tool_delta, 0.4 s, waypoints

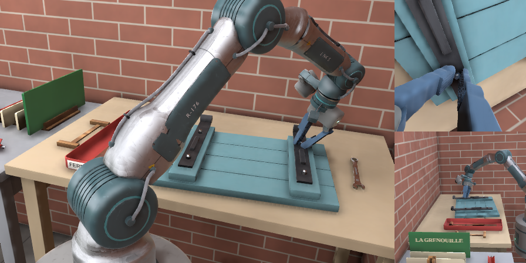R 321 461 995, -24 93 27, -62 -36 69, 12. Base. Camera 518, 2 41 91, 100 -4 0

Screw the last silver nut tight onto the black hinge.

R497498504500468584498 B500500500
